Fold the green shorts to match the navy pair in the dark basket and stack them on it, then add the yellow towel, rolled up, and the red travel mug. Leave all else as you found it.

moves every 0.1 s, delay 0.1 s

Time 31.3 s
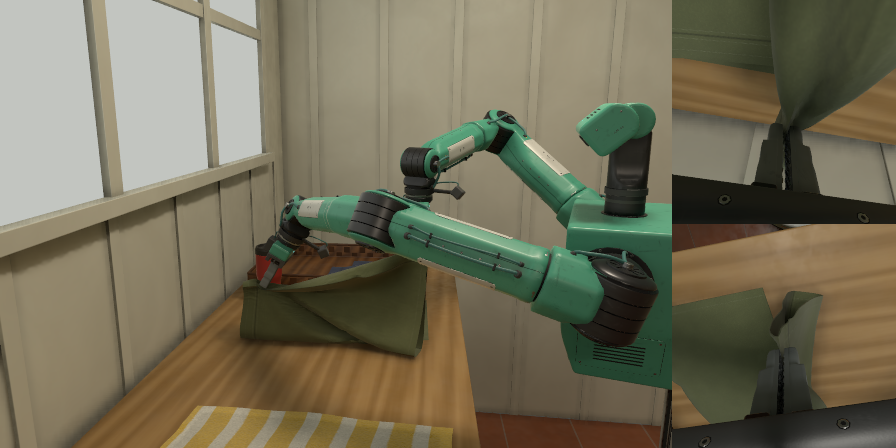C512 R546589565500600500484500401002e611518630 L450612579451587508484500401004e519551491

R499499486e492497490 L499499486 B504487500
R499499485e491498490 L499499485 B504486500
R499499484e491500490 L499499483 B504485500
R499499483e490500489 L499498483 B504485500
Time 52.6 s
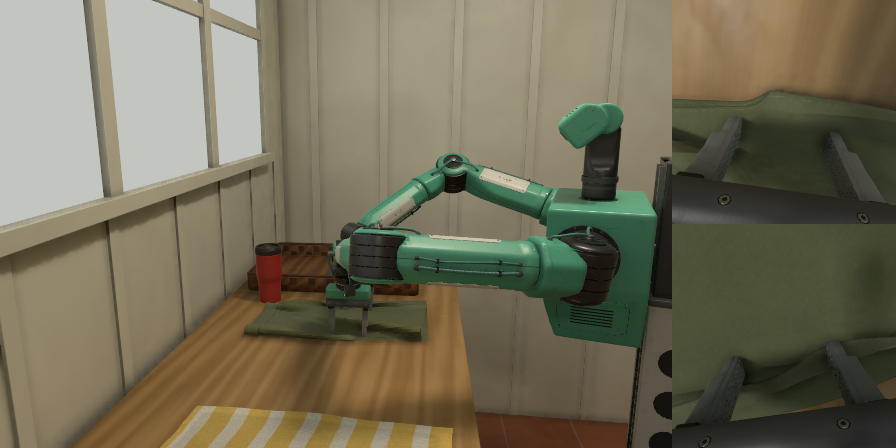C512 R511647627500600500401500516072e588551663 L504647581500600500401500516072e517568491

R501503500500500499490 L501503500499500500490
R502503501500500500490 L501503500500500500490
R502503501500500500490 L501503500500500500490
R502503500500500500490 L501503500500500500490
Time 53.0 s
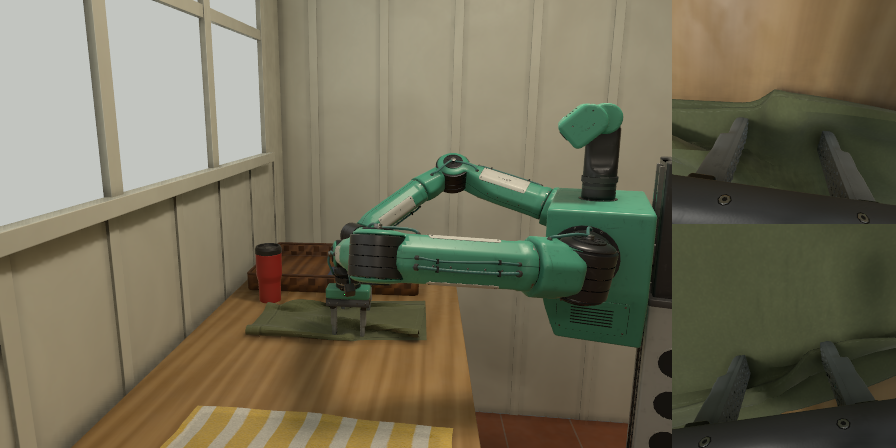C512 R511647627500600500401500516053e588551663 L504647581500600500401500516053e517568491

R501503500500500499490 L501503500500500500490
R501503500500500499490 L501503500500500500490
R501503500500500500490 L501503499500500500490
R502503500500500500490 L500503499499500500490
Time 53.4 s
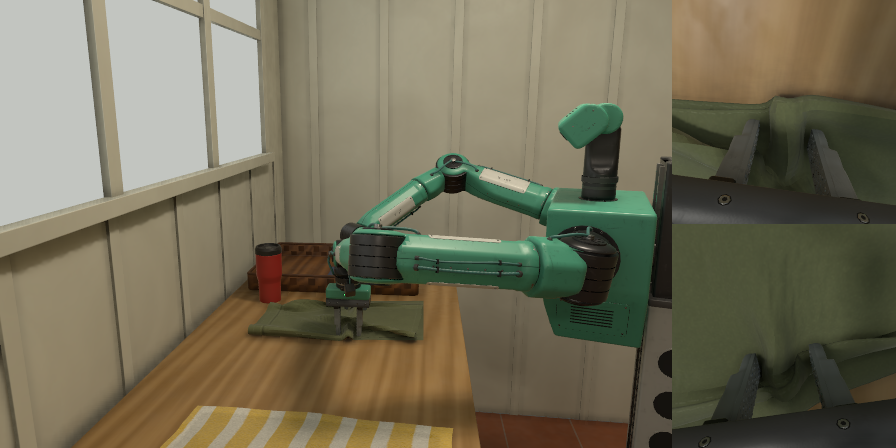C512 R511647627500600500401500516035e588551662 L504647581500600500401500516035e517568491

R502503501500500500490 L500503499499500500490
R502503501500500499490 L501503500500500500490
R502503500500500499490 L501503500500500500490
R502503500500500499490 L501503499500500500490
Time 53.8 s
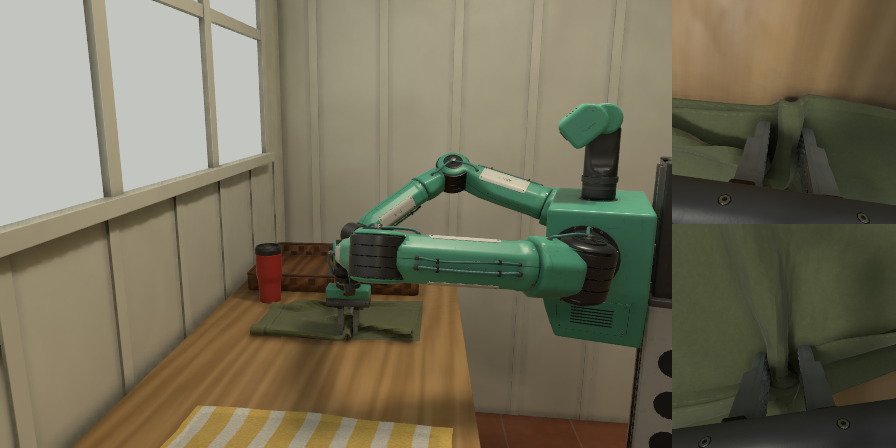C512 R511647627500600500401500516017e588551663 L504646581500600500401500516017e517568491

R501504500500500500491 L500504499499500500491
R501503500500500500491 L500503499499500500492
R501504501500500499494 L500504499500500500495
R501504501500500499495 L500504499500500500495
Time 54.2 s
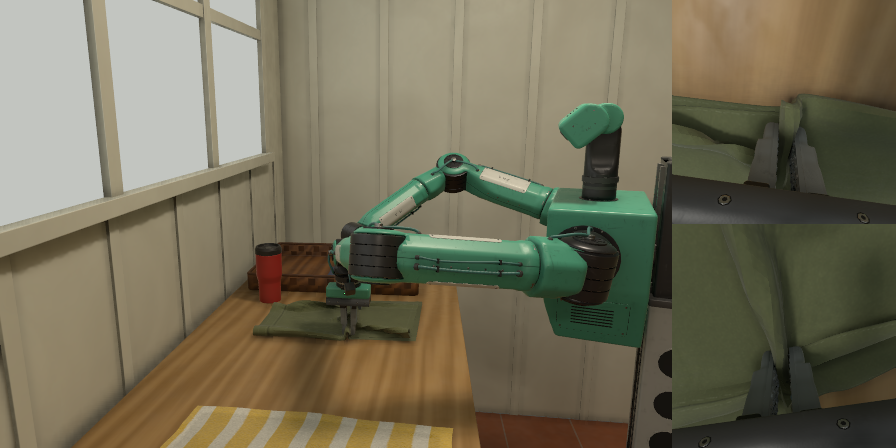C512 R512646627499600500401499516008e588551663 L504646581500600500401500516011e517568492

hold
R501503501
L501503499
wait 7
L500504499
hold
hold
L501503499
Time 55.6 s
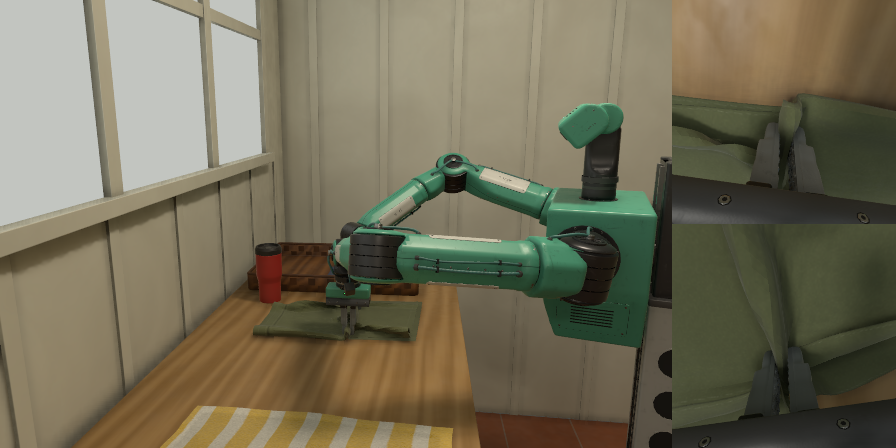C512 R512646627500600500401500516008e588551663 L504646581500600500401500516008e517568491

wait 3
R501497501 L500498499
R501490501 L501491499
R501484500 L501485499
R502480500 L501480499
R502477501 L501478499
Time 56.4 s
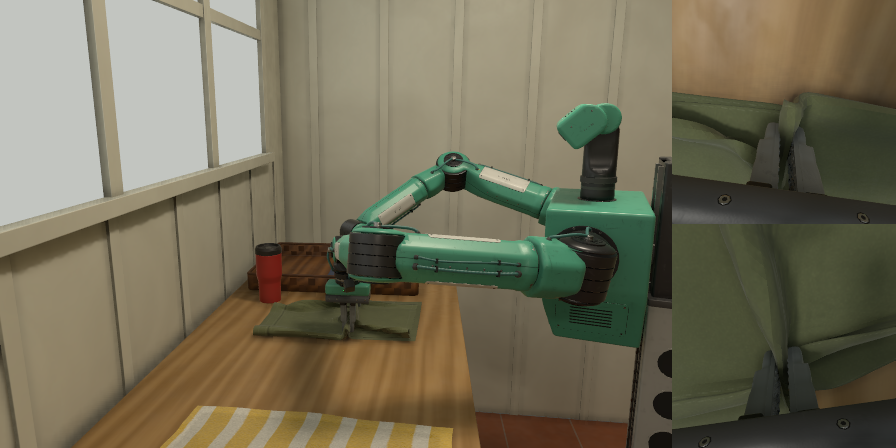C512 R511642627500600500401500516008e589548663 L504642581500600500401500516008e517566490

R502476501 L502477499
R501476501 L501476499e502487500
R501476501 L501476500
R501476501 L501476500
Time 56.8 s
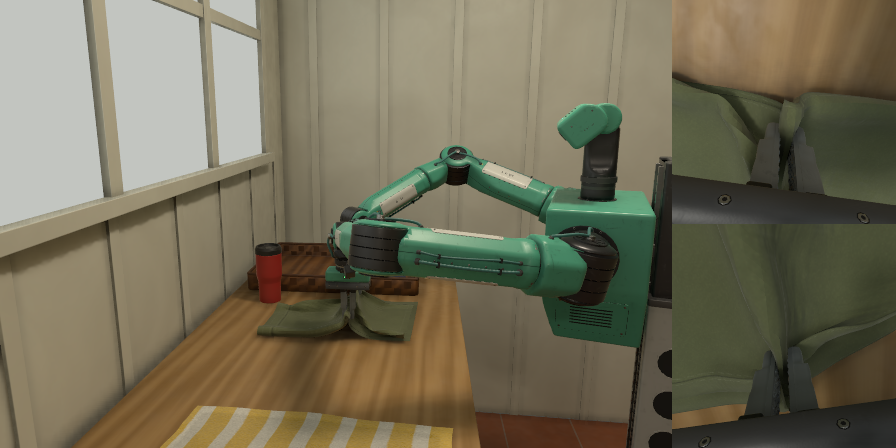C512 R511633627500600500401500516008e591543663 L504632581500600500401500516008e518560490

R501476501500501500500 L501477499
R501477501e503490497 L501478499
R501479501 L501479499
R501481500 L501482499
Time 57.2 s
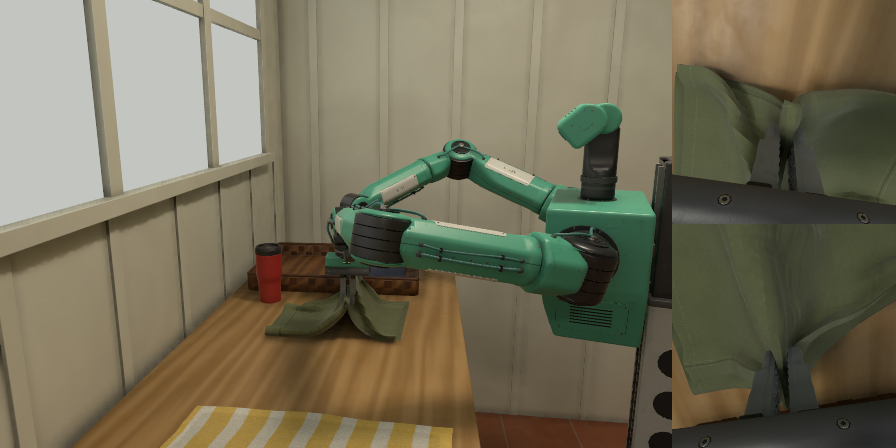C512 R511623627500600500401500516008e593538663 L504623581500600500401500516008e519557489

R502485501 L501485500
R501490501 L501491500
L501496500
hold
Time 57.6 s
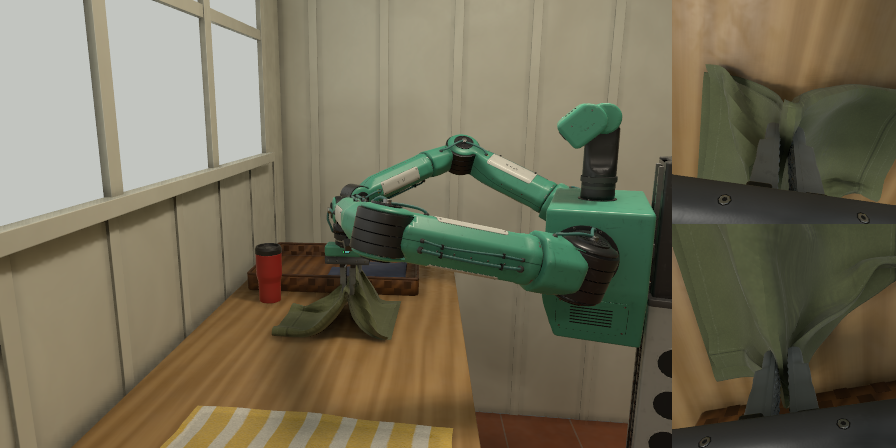C512 R512618627500600500401500516008e594537663 L504618581500600500401500516008e519555489

R501499501
hold
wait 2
R501498501 L502498500500500501500
R501490500500500501500 L502490500
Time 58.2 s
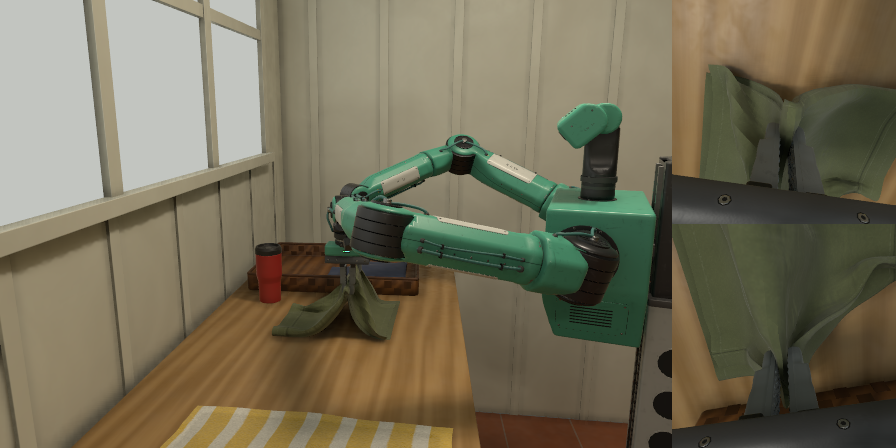C512 R512618627500600500401500516008e594537663 L504618581500600500401500516008e519555489

R501481500500499502500 L501481501500500501500
R501475500 L501476501500500502500e503488503
R501475500501500502500 L502475501e503487503
R501474500 L501474500500500502500e503488502
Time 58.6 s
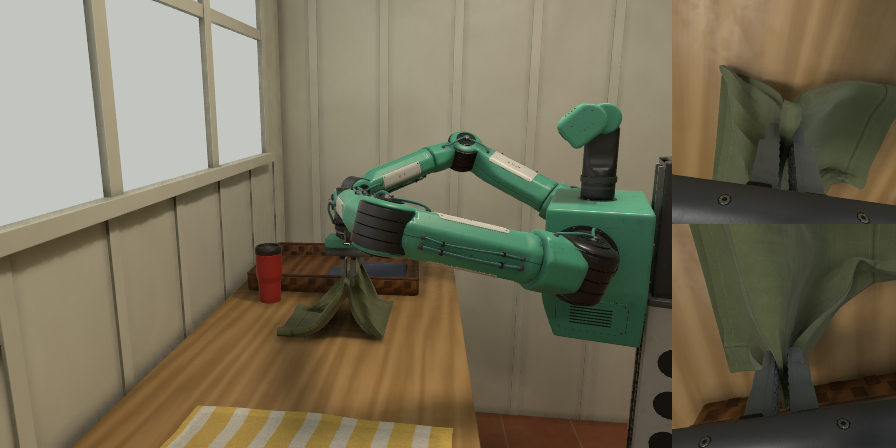C512 R511611627499600500401499516008e596532663 L504611581498600500401498516008e521550489

R501474500500500502500 L500474500e503490502
R500473501500500502500 L500473501500500502500e503490503
R500473502 L501473502e503490503
R501473501501500502500 L501473501500500502500e503489504
